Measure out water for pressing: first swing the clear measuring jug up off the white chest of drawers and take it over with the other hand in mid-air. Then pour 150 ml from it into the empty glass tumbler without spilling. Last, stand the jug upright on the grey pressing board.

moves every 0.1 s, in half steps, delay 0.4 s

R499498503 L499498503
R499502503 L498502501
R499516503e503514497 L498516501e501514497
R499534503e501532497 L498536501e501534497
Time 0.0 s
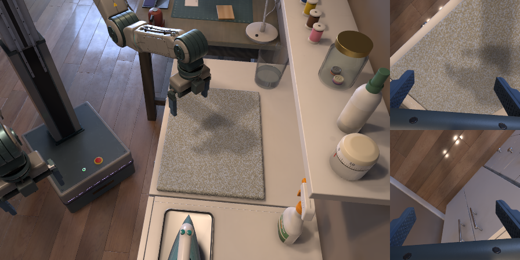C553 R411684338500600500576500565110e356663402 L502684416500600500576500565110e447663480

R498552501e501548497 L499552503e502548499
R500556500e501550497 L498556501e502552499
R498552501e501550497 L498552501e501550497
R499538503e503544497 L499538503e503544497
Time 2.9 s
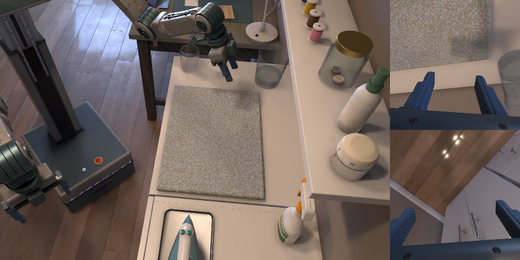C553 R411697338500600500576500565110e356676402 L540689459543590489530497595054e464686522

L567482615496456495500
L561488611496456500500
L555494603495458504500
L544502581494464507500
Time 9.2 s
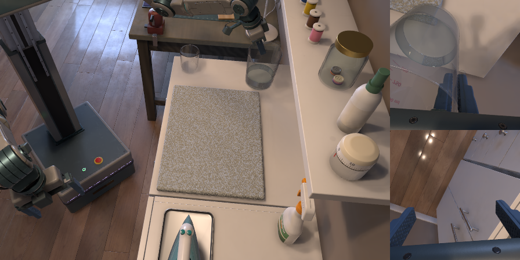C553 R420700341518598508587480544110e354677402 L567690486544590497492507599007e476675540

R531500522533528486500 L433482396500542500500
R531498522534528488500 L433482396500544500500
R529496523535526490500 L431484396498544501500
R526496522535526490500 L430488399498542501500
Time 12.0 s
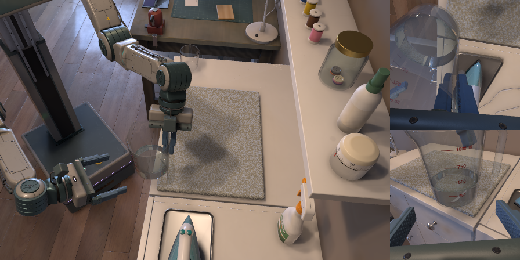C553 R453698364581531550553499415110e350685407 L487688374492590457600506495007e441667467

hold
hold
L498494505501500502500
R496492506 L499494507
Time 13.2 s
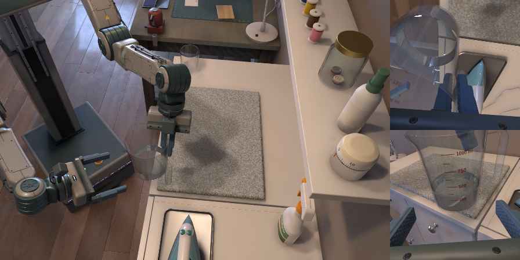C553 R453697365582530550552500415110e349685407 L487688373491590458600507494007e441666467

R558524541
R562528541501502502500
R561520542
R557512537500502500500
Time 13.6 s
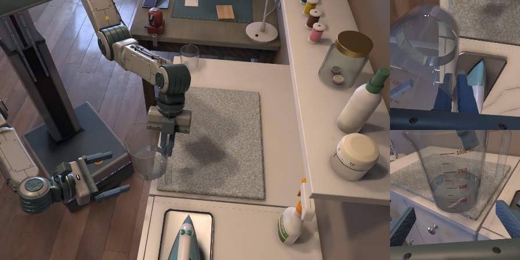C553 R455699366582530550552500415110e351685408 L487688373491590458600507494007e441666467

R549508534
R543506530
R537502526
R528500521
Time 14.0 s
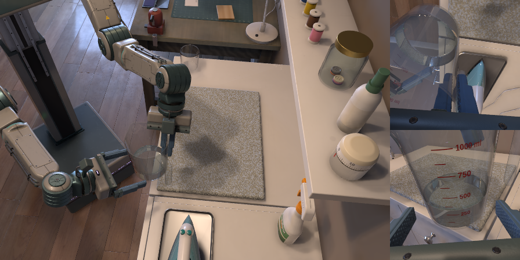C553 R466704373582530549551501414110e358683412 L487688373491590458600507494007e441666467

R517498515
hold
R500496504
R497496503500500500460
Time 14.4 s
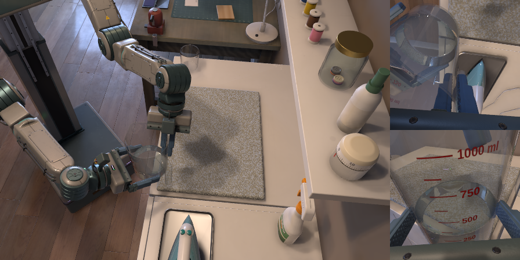C553 R474706378582529549551501414110e363680414 L487688373491590458600507494007e441666467

R497496503500500500460
R496496502500500500460
R496496502498500501460
R496496502500500500490
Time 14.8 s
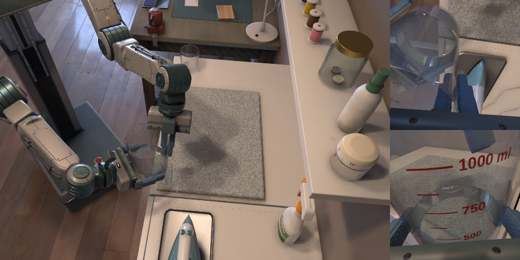C553 R477706379582530549551501414110e365678414 L487688373491590458600507494007e441666467

R497494503500500500490
R497494503500500500490
hold
hold
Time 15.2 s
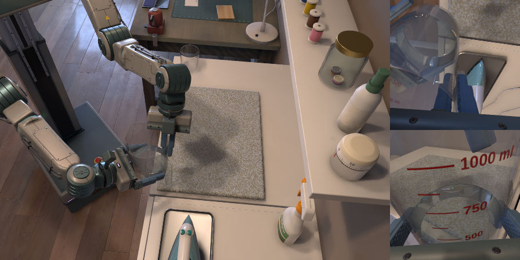C553 R477706379582530549551501414107e365678414 L487688373491590458600507494007e441667467

hold
hold
L497496503500500500540
L497496503500500500540
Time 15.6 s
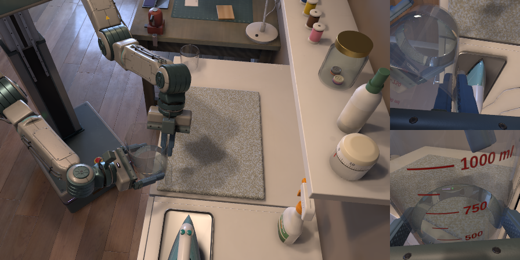C553 R477706379582530549551501414107e365678414 L487688373491590458600507494007e441666467

L497496503500500500540
L497496503500500500540
L497496503500500500539
hold
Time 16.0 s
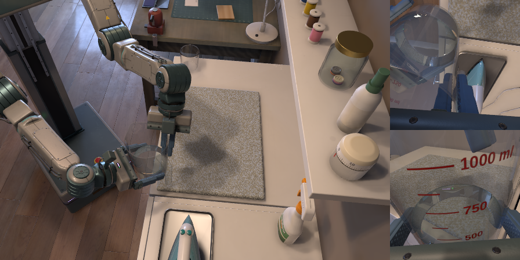C553 R477706379582530549551501414107e365678414 L487688373491590458600507494007e441667467

hold
hold
L498490505
L498480512
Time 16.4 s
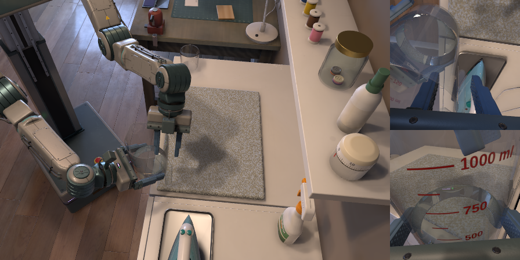C553 R477706379582530549551501414107e365678414 L487688373491590458600507494047e441667467

L501462519
L503444529
L504428535501500502500
L504418542500498504500
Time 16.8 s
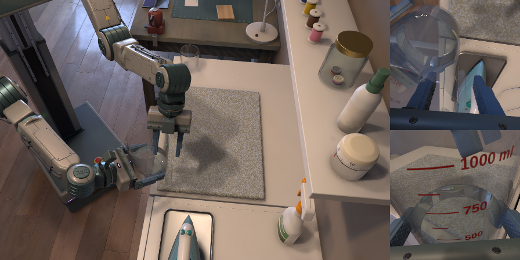C553 R477706379582530549551501414107e365678414 L487688373491590458600507494050e441667467

L505424543496492510500
L507440543492482518500
L507458543492474527500
L510470546490470532500
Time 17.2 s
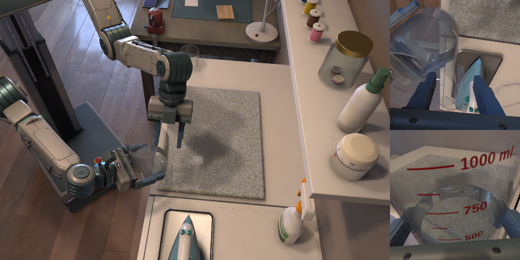C553 R477706379582530549551501414107e365678414 L488680377491590458600507494050e442666468

L514476555490470534540
L518478564490470534540
L521482576490472534540
L523488586493472535540
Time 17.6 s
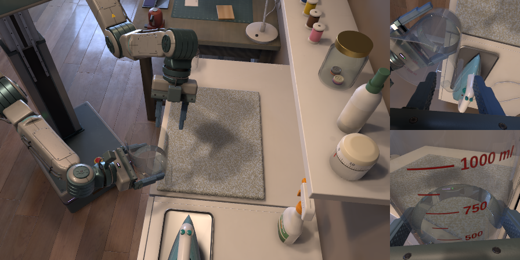C553 R477706379582530549551501414107e365678414 L489669384487588454599516502050e447667471

R496494502 L527494597496472536540
L529500607498472538500
L530508615501474539500
L530514620505476537500
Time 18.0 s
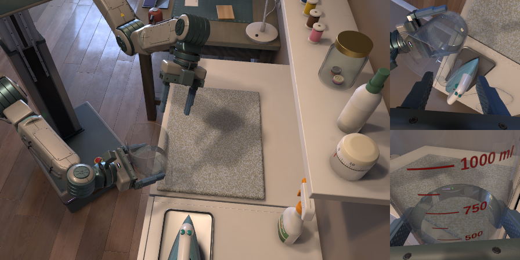C553 R477706379582530549551501414107e365678414 L492666394479581445591536518069e454672481

L531520621509476537500
L531524621513476538500
L529526618517478536500
L530528613519478535500
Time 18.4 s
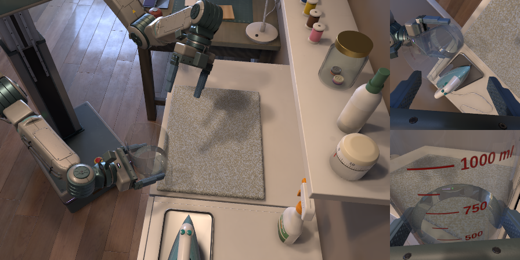C553 R477706379582530549551501414107e365678414 L498666412471574440577556532090e462678499

L528528610519478535500
L526526606519478535500
L525526602521478535500
L523524599521480535500
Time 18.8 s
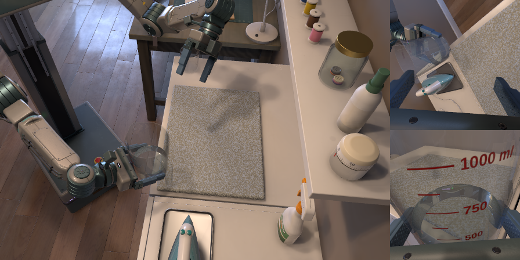C553 R477706379582530549551501414107e365678414 L503671433464571440557568546109e470680521

L522524595521478535500
L523524592521478535500
L522524590523478534500
L519522587523478534500
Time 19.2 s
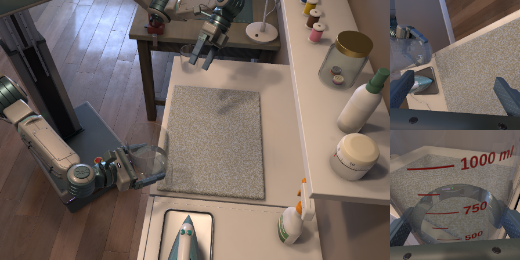C553 R477706379582530549551501414107e365678414 L509676451457569443535572560109e474678539

L515522585521478535500
L513522583521476535500
L512524582520476533500
L510524582520476533500
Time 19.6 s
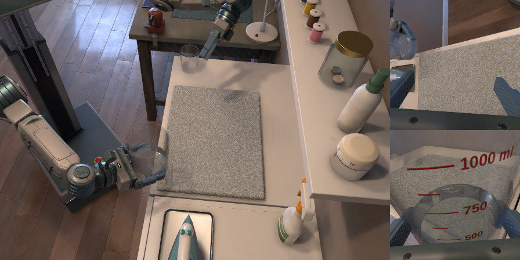C553 R477706379582530549551501414107e365678414 L513681467450566445511568572109e475675553

L507524579520478533500
L503526576521478535500
L500528574521476535500
L496530573521476535500
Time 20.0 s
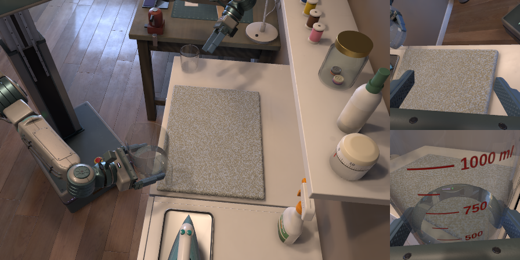C553 R477706379582530549551501414107e365678414 L517686482444562445486558580109e476671564

L490532571520476533500
L485536569520478533500
L480540567520478533500
L474542563518478534500
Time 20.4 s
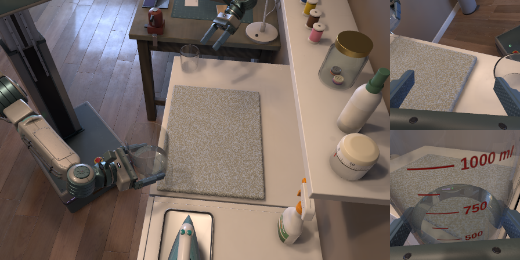C553 R477706379582530549551501414107e365678414 L518691495439557444464543583109e474668574

L469542556517480532500
L468540548516482528500
L470532538514486523500
L474524526509490516500
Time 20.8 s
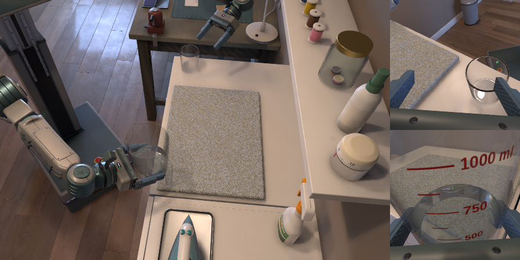C553 R477706379582530549551501414107e365678414 L517698507436551442446524581109e472666582

L479514517506494510500
hold
hold
hold
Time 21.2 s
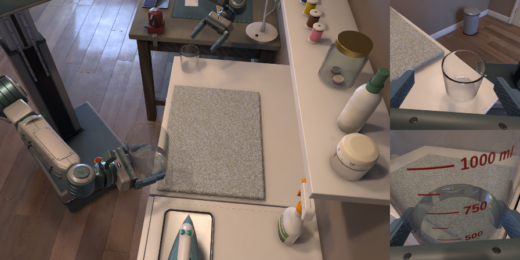C553 R477706379582530549551501414107e365678414 L512705516434545439434505575109e468665590

hold
hold
L496496500
hold
L493496499
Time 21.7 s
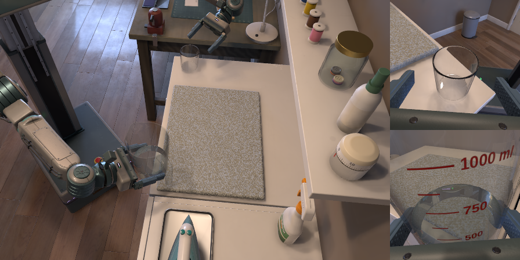C553 R477706379582530549551501414107e365678414 L510707518434543439432500573109e467665592

L494496500
hold
L496496502
hold
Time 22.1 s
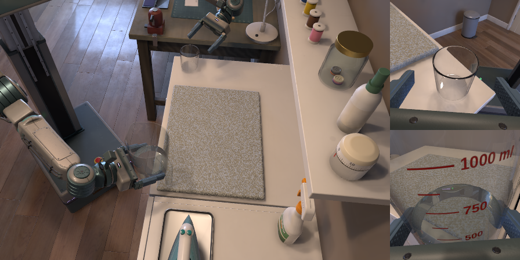C553 R477706379582530549551501414107e365678414 L510707517434544439432500573109e467665592

L496498500
L492506497
L486516493
L479534487
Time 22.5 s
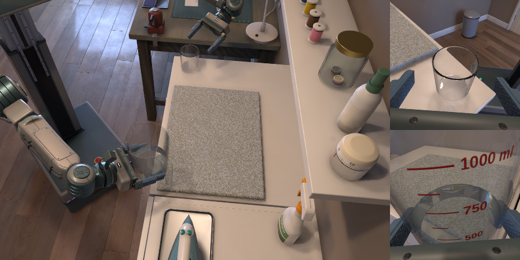C553 R477706379582530549551501414107e365678414 L510708517434544439432500573109e466665592

L472548479
L465554473
L461552469
L458546467
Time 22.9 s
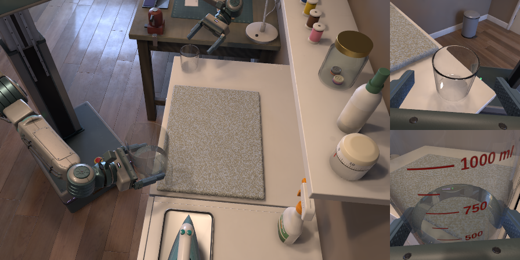C553 R477706379582530549551501414107e365678414 L509709517434543439432500573109e466666591

L461540469
L466532475
L473522481
L482512488
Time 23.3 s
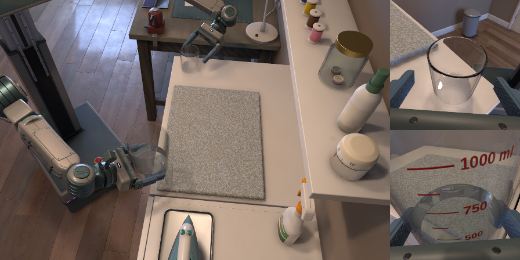C553 R477706379582530549551501414107e365678414 L504718512434543439432500573109e463673588

hold
hold
L496496502500500500460
L496496502500500500460
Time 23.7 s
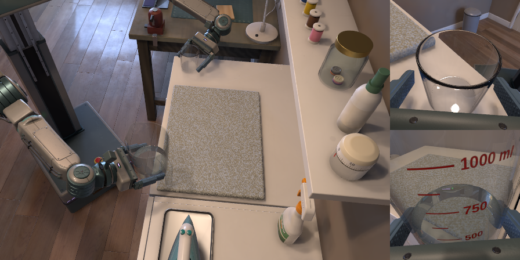C553 R477706379582530549551501414107e365678414 L499725507434543439432500573109e459678586

L496496502500500500460
hold
L496496502500500500460
L496496502500500500460
L496496502500502500490
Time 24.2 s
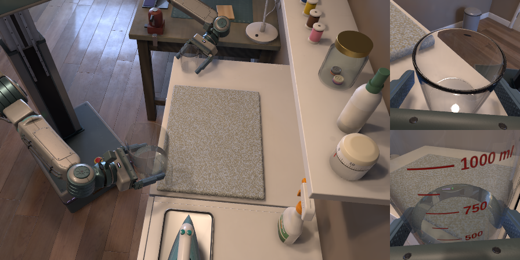C553 R477706379582530549551501414107e365678414 L498726507434543439432500573109e459679586

L496496502500500500490
L496496500500500500490
hold
hold
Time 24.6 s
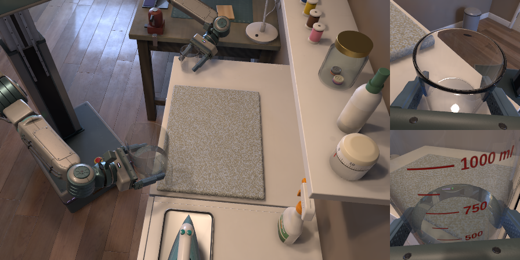C553 R477706379582530549551501414107e365678414 L498726507434543439432500573074e459679586

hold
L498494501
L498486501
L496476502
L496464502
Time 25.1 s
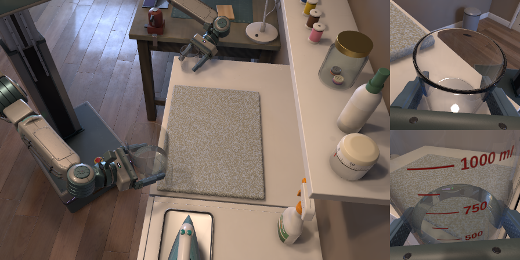C553 R477706379582530549551501414107e365678414 L498726507434543439432500573074e459679586

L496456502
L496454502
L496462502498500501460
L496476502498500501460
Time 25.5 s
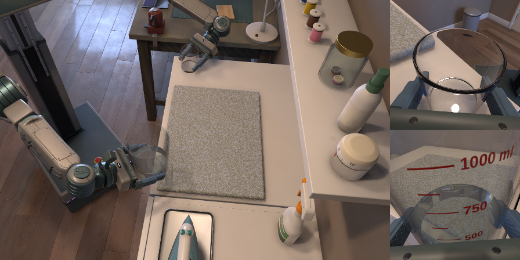C553 R477706379582530549551501414107e365678414 L498725506434543439432499574074e459678586

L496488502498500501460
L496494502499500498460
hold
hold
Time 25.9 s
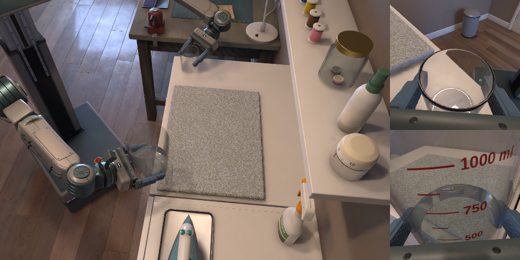C553 R477706379582530549551501414107e365678414 L498718507434544439432500574078e460674589

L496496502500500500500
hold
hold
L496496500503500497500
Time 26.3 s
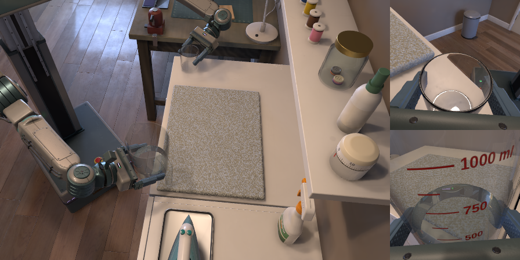C553 R477706379582530549551501414107e365678414 L498717507434543439432500574079e460674590

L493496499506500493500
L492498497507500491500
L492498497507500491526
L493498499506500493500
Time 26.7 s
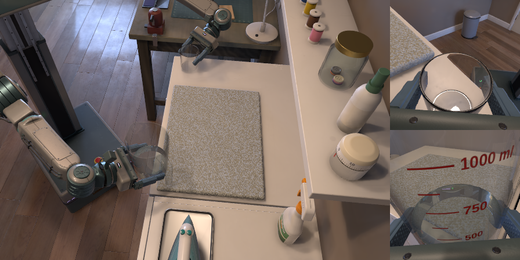C553 R477706379582530549551501414107e365678414 L498717507434543439432500574078e460674590

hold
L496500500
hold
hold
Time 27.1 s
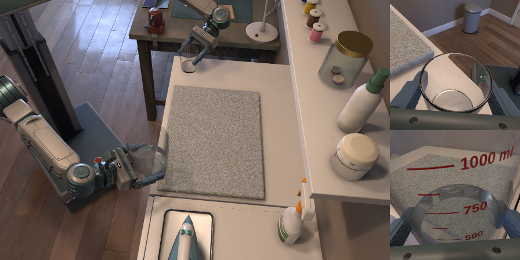C553 R477706380582530549551501414107e365678414 L497717506436548440432500574078e461673591

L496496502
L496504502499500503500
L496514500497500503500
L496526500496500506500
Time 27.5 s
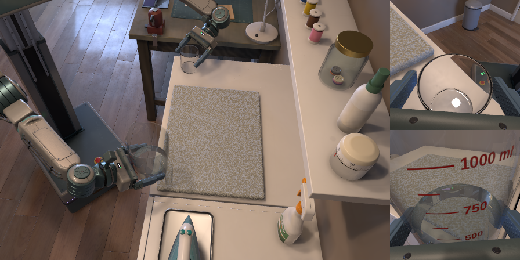C553 R477706379582530549551501414107e365678414 L497717506436550441432500574104e460672592

L494534500494500507500
L493534499494500507500
L494526500493500505500
L496514500
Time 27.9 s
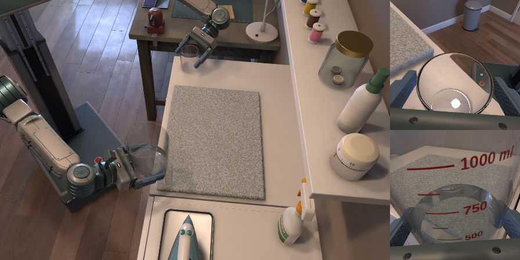C553 R477706379582530549551501414107e365678414 L497718506436549441432500574104e460674591

hold
hold
L496498502500500500460
L496498502500500500460
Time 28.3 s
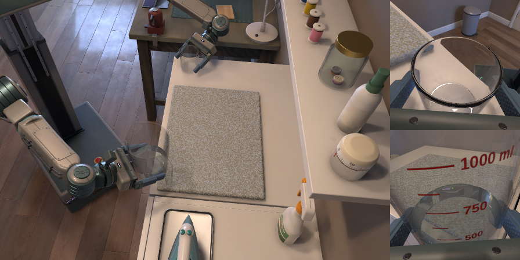C553 R477706379582530549551501414107e365678414 L497724506434544439432500574104e458678586

L496496502500500500460
hold
L496496502500500500460
L496496502500500500460
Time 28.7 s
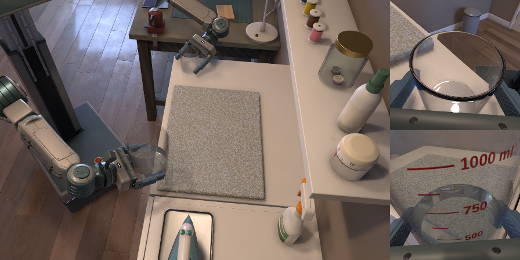C553 R477706379582530549551501414107e365678414 L497726506434543439432500574104e458679586

L496496500499500498490
L496496500499500498490
L496494502500500500490
L496488502
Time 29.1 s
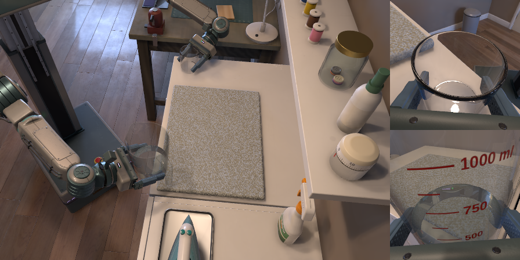C553 R477706379582530549551501414107e365678414 L497726506433543439432500574074e458679586

L498478501
L498464501
L496454502
L496454502
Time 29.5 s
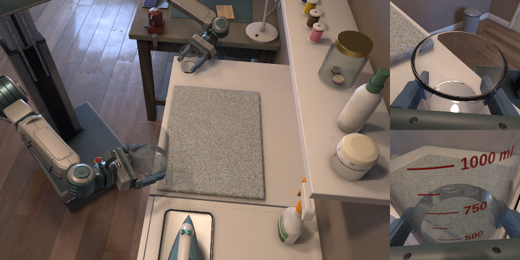C553 R477706379582530549551501414107e365678414 L497726506433543439432500574074e458679586

L496462502
L496474502
hold
hold
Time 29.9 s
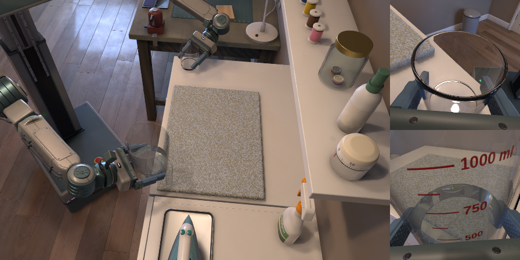C553 R477706379582530549551501414107e365678414 L497720506433543439432500574074e459677588

hold
R500492504499500498500 L490492491499502498500
R502490506498498496500 L485490480499504498500
R506490508 L478484462499508498500
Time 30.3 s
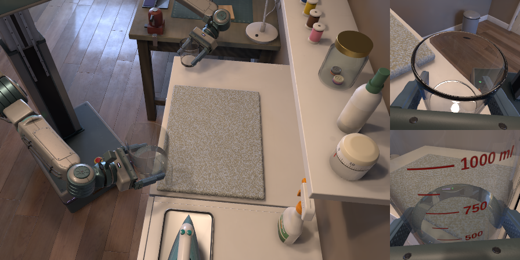C553 R477706379582530549551501414107e365678414 L497717506433543439432500574074e460674590

R508490508497498497500 L471480445499510498500
R513492510497500497500 L460476424499512498500
R518492512494504496500 L451474408500512500500
R520492511493506494500 L446474395500510500500
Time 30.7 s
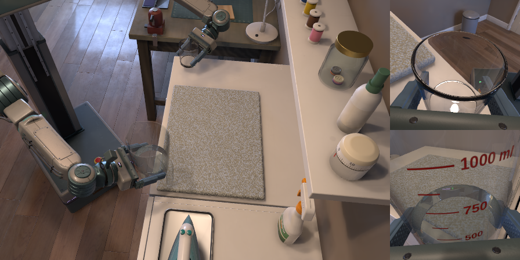C553 R478706380582530549551500414107e366678414 L496716503433543440433500575074e460675589

R517490510492506492500 L445476388500508500500
R512488504489504489500 L444478387
R507488497486504486500 L446480384500504500500
R504488494485504485500 L446484384
